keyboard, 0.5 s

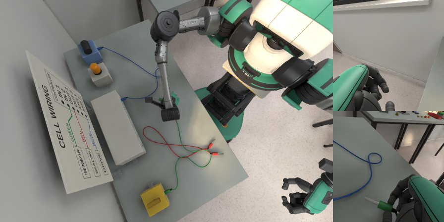R -22 780 315, -33 93 14, 40 1 92, 2, tips 18 34 106, 18 59 107, 7 44 67, -9 40 60, -21 40 54. L 390 605 -89, -37 92 8, 22 0 98, 8, tips 17 -31 106, 18 -63 108, 7 -43 74, -10 -40 66, -22 -39 60. Base. Camera 814, 0 95 32, 100 0 0

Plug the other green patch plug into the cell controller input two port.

R> a7 r20 s71 q28 x2 thumb 0 0 -1 index 0 1 0 middle 0 1 -1 ring -1 2 -1 L> x1
